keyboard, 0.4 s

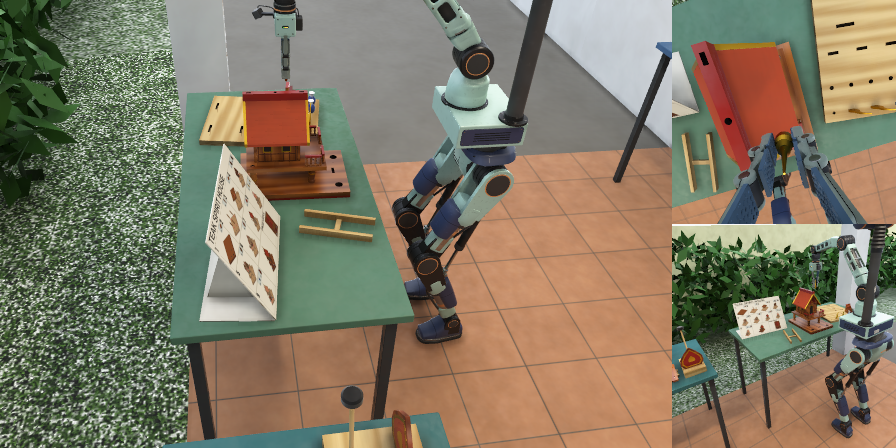R -124 806 1732, 0 100 0, -10 0 100, 20. Base. Camera 1903, 2 63 78, 100 -4 0

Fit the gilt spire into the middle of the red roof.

> a27 r9 s61 q1 x20
